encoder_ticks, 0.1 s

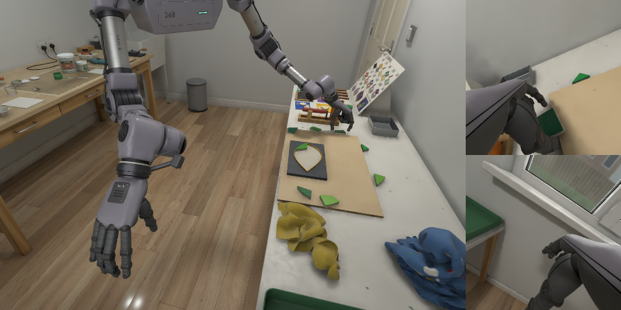R joints 18 10 83 -21 -70 55, 575 -423 173, 14 -2 -99, 61 -79 10, 96, tips 15 -12 123, 26 105 124, 5 106 125, -16 106 122, -40 102 103. L joints -15 41 75 16 -30 62, 372 620 35, 15 -13 -98, -66 -75 0, 38, tips 15 -10 124, 24 -82 125, 5 -44 74, -11 -40 66, -27 -37 59. Torso joints 649. Base. Camera 960 -496 620, -66 52 -55, 61 79 2
2247,2160,2990,1811,1254,2676,96,15,-12,123,26,105,124,5,106,125,-16,106,122,-40,102,103,1875,2514,2899,2235,1704,2754,38,15,-10,124,24,-82,125,5,-44,74,-11,-40,66,-27,-37,59,649,0,0,2048

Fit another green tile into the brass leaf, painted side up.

2248,2160,2990,1811,1254,2676,96,15,-12,123,26,105,124,5,106,125,-16,106,122,-40,102,103,1893,2496,2872,2227,1709,2737,38,15,-11,124,24,-81,125,5,-44,74,-11,-40,66,-27,-37,59,649,0,0,2048
